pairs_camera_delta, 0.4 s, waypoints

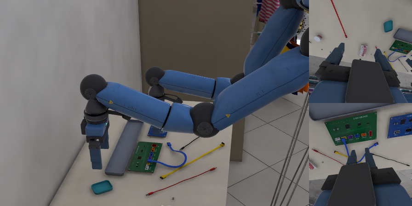R 10 100 1825, 4 87 48, 16 -48 86, 28. L -160 154 1409, 3 88 48, 10 -48 87, 94. Base. Camera 1083, -3 -88 -48

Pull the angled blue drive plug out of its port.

R: position x=-28 y=+84 z=-25 rotation rx=-0.2 ry=+0.6 rz=+1.1 | L: position x=+0 y=-1 z=+1 rotation rx=-0.1 ry=+0.0 rz=+0.0 | base forward=+0 left=+0 turn_left=+0.0
